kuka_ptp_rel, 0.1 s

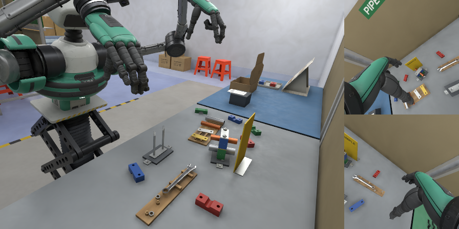R joints 113 46 -64 100 -107 99 -132, 556 -175 359, 0 0 -100, 100 0 0, 96, tips 15 -12 123, 21 106 124, 4 106 125, -13 107 122, -28 104 102. L joints 113 38 -48 89 67 -113 38, 547 200 440, 0 0 -100, -100 0 0, 96, tips 15 12 123, 23 -106 124, 6 -106 125, -10 -40 70, -21 -38 64. Torso joints 173. Base. Camera 889 -473 483, -51 76 -42, 81 58 6

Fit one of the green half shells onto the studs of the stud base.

L: PTP_REL {A1 -0.20, A2 0.17, A3 -0.03, A4 0.09, A5 -0.03, A6 0.19, A7 -0.07}
L: SET_thumb({thumb_x 0.1, thumb_y -1.8, thumb_z 0.9})
L: SET_index({index_x 0.1, index_y 6.1, index_z 1.1})
L: SET_middle({middle_x -0.1, middle_y 3.0, middle_z 0.0})
L: SET_ring({ring_x 0.0, ring_y -0.1, ring_z -4.2})
L: SET_little({little_x -0.3, little_y -1.4, little_z -3.4})
